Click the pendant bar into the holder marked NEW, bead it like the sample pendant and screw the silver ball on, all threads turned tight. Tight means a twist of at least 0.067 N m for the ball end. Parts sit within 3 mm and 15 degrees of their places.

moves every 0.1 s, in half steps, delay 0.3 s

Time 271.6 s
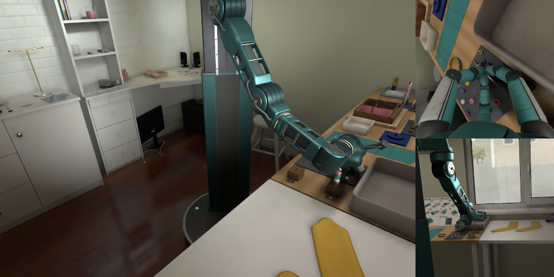C526 R615614421555571544449570450002t500490651i508505652m493504652e544560440

hold
R498504499
R497508501
R499508502
R500506500m503498498
R500504500i497498499m503498499
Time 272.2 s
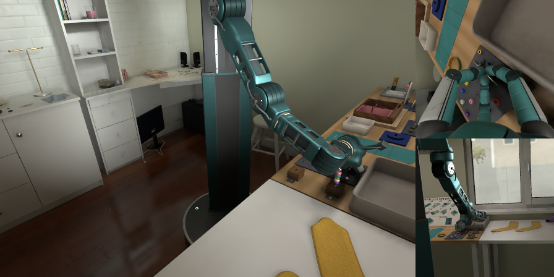C526 R615615421555571544449570450002t500490651i508505652m493504652e544559439

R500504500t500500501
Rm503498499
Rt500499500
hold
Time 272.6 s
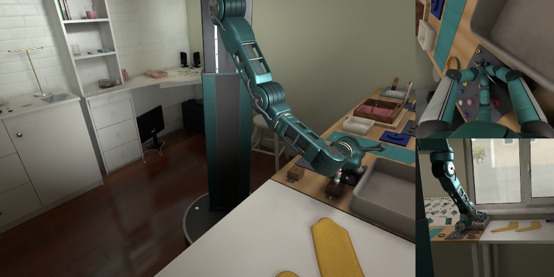C526 R615616421555571544449570450002t500490651i508505652m492505652e544559439

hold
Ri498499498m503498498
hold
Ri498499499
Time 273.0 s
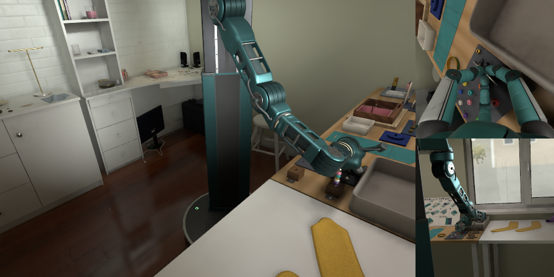C526 R615616421555571544449570450003t500490651i508505652m492505653e544558438

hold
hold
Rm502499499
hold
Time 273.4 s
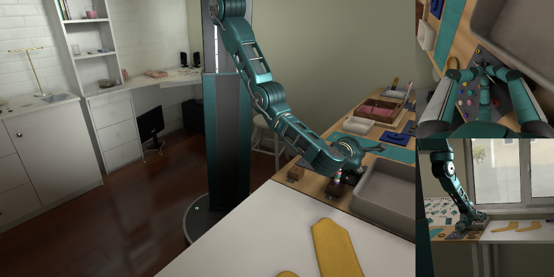C526 R615616421555571544449570450003t500489651i508505652m492504652e544558439

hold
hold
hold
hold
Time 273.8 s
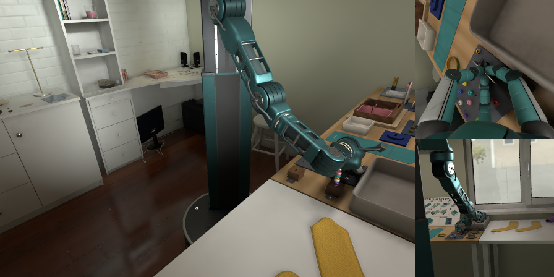C526 R615616421555571544449570450003t500489651i508505652m492504652e544558439

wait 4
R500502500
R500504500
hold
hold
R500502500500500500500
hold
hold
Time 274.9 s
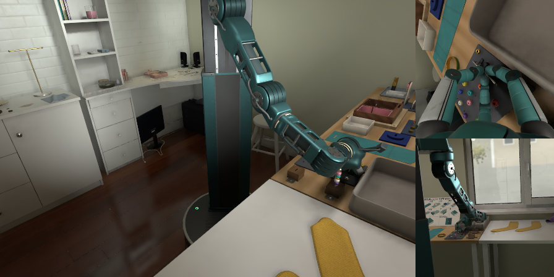C526 R615617421555571544449570450003t500489651i508505652m492504652e545558438

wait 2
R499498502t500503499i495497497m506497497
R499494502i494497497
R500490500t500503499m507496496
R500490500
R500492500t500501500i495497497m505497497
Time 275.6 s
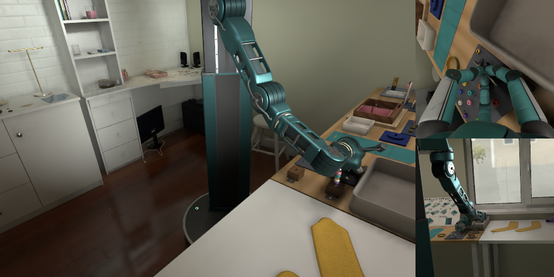C526 R615616421555571543449570450002t500490651i508505652m493504652e544558439

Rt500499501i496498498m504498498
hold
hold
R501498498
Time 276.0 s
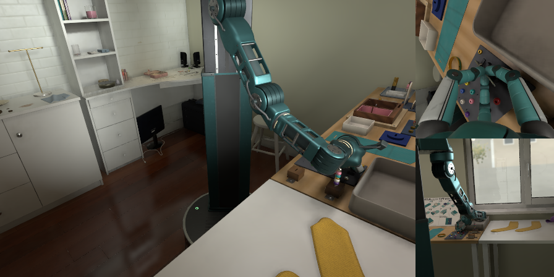C526 R615615421555571544449570450001t500491651i508505652m493504652e544560440

R500486500i497498498m503498498e501486498
R500472500e500470500
R500460500e500462500
R500450500e497464505
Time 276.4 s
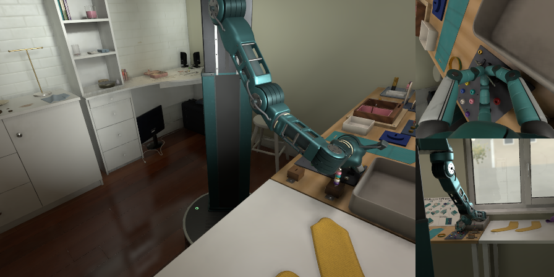C526 R615614421555571544449570450001t500490651i508505652m493504652e544560440

R499452502e497464505
R499456502e498462503
R500458500e500460500
R500460500e500460500
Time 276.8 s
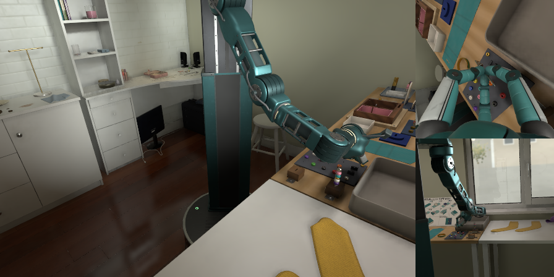C526 R615606421555571543449570450002t500490651i508505652m492504652e543553440

R500460500e500460500
R500462500e501460498
R500464500e501458498
R500462500e500458500
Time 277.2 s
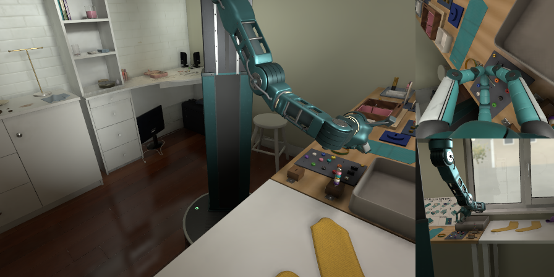C526 R615595421555571544449570450002t500490651i508505652m492504652e543544441

R500460500e500460500
R500462500e500460500
R499472502e503456495
R500486500e504468493
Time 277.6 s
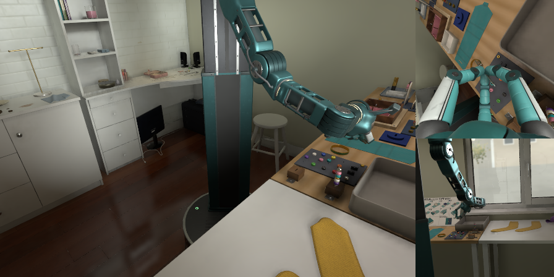C526 R615588421555571544449570450002t500490651i508505652m492504652e543535441

Re502488497
hold
hold
hold
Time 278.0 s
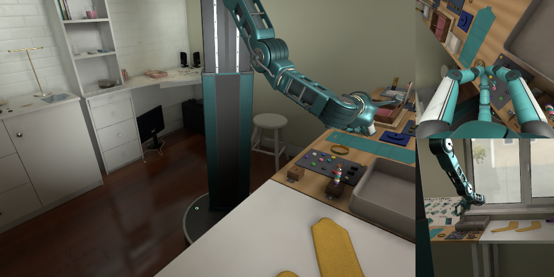C526 R615582421555571544449570450002t500490651i508505652m492504652e544527440

R490500501493500507500
R478500500486498515500
R472502503482498521500
R468502501477498525500
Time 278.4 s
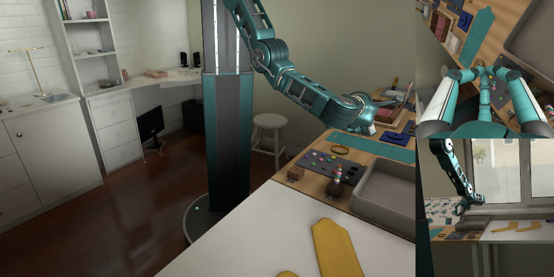C526 R615582421555572543448569450002t500490651i508505652m492504652e544527440

R467504500476498527500
R467504500476498527500
R466504502476496527500
R467504500476496527500
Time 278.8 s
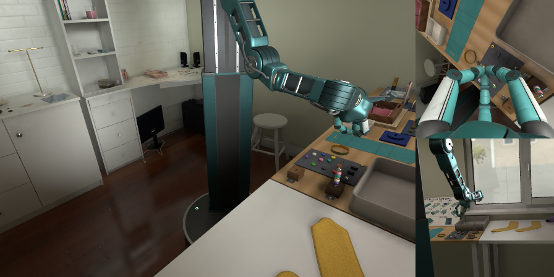C526 R608583421541586531439551439002t500490651i508505652m492504652e540533447

R467504500477498525500
R468506501477498525500
R468506501476498527500
R468508501476498527500
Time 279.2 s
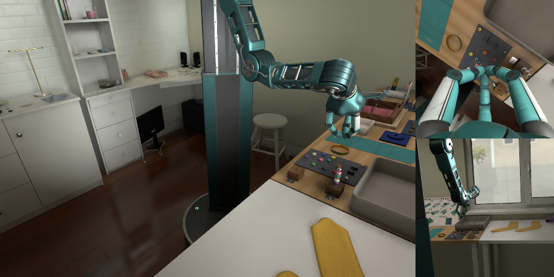C526 R600584420522597514433526431002t500490651i508505652m493504652e539536454

R468508501476498527500
R468510501477498528500
R470510502476498527500
R470512502476498527500
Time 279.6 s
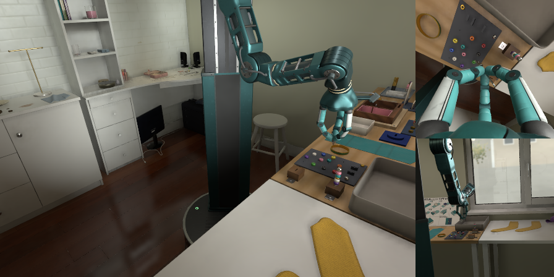C526 R592586420502600496431499427002t500490651i508505652m492504652e538539459

R470512502476498527500
R473514502476496527500
R473516502476496527500
R473518502476498527500
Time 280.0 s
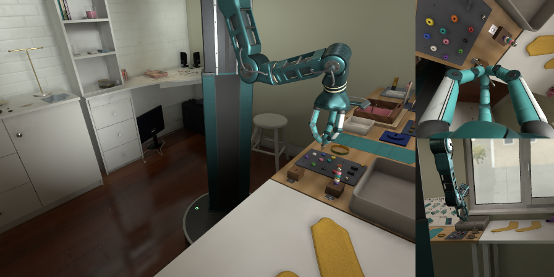C526 R585588420482596478435471429002t500490651i508505652m492504652e538540465

R473520502476498527500
R476522501476498527500
R476524501477498525500
R476524501477498525500
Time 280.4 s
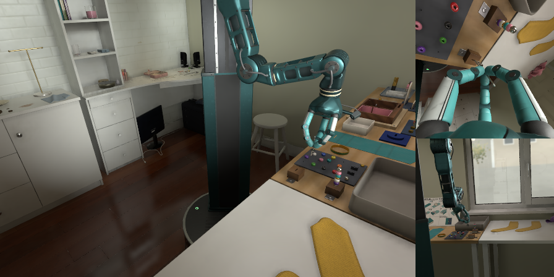C526 R578592419464584460445446436002t500490651i508505652m492504652e537542470

R477524502478496524500
R480524502480496520500
R483526504487498513500
R488528504493500507500
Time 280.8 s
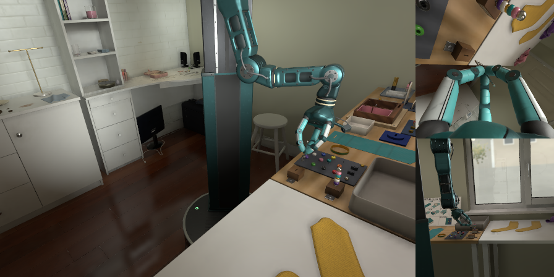C526 R573596419451569447457428445002t500490651i508505652m493504652e537542474

R493518503
hold
Rt500501499i496498498m504497498
hold
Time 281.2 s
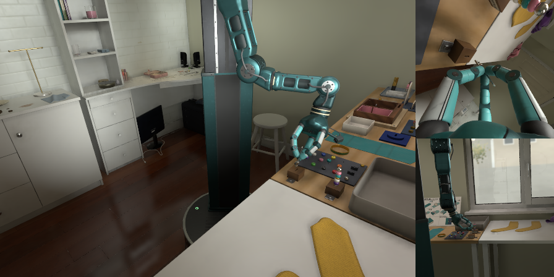C526 R569602420444556439467418454002t500490651i508505652m492504652e538543476

hold
hold
hold
R504506505
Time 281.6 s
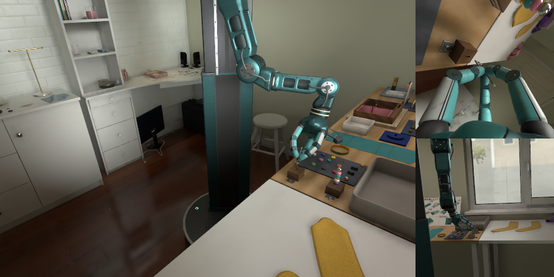C526 R569602420444557439467418453001t500491651i508505652m493504652e537543476

R507512507
R509512508
R509510508
R506508506
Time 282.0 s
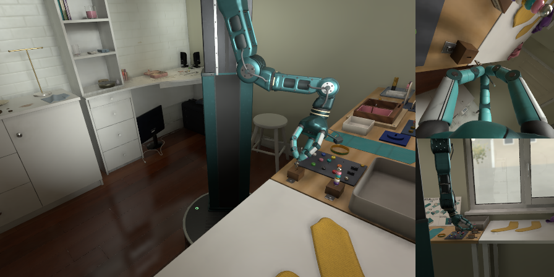C526 R569603420444557440467418453001t500491651i508505652m493504652e538543476

hold
hold
hold
hold
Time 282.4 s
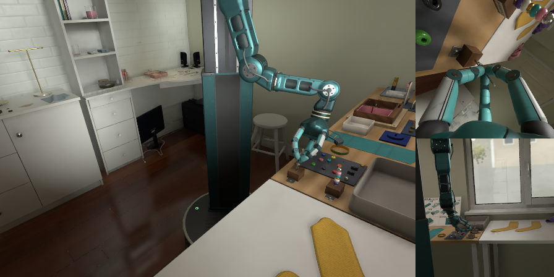C526 R571605422444557439467418453001t500491651i508505652m493504652e539542476

hold
hold
R499500502
R498502503
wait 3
R498502499
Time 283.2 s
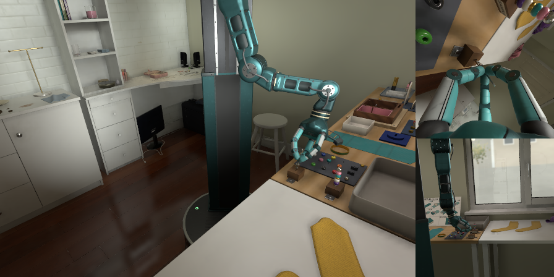C526 R570605422444557440467418453001t500491651i508505652m493504652e539542476

R497502501
R499504502
hold
R500502500
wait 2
